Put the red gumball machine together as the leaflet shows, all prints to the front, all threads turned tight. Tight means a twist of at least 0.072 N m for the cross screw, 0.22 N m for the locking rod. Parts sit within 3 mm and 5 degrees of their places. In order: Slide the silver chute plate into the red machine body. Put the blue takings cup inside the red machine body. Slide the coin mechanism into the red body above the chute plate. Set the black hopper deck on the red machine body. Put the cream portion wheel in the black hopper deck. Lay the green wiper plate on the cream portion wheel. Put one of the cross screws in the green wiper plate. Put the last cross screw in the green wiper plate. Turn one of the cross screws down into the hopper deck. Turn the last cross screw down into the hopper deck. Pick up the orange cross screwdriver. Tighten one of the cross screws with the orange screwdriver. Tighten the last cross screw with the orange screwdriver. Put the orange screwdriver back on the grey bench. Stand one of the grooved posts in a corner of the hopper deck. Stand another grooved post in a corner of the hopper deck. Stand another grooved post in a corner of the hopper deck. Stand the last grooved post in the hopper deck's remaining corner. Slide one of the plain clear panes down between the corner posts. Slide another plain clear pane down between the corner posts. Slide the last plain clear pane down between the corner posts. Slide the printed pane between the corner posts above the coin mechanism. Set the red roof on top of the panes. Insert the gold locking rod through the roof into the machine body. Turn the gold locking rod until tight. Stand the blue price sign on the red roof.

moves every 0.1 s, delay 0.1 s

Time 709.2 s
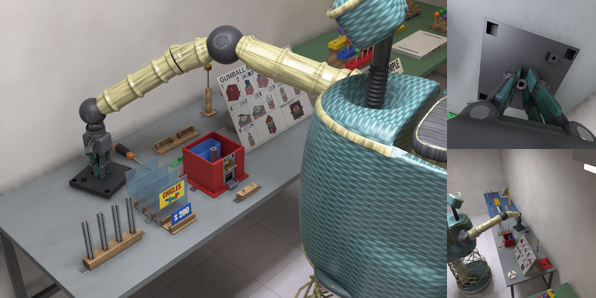C533 R392786649500600500411500546016e499672651

R502482500500506500500
R504481501500512500500
R506477502500519500500
R510473502500524500500
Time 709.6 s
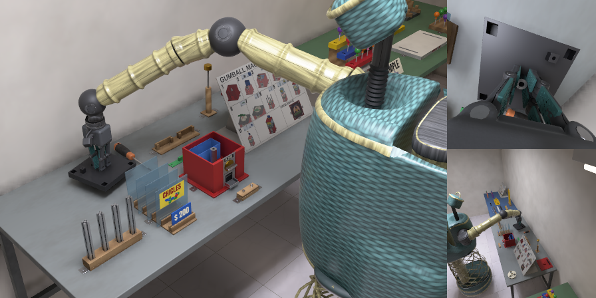C533 R393778650500600500416500555016e501666651

R514473503500526500500
R516473504500527499500
R517473505500527499500e513470500
R518473504500527500500
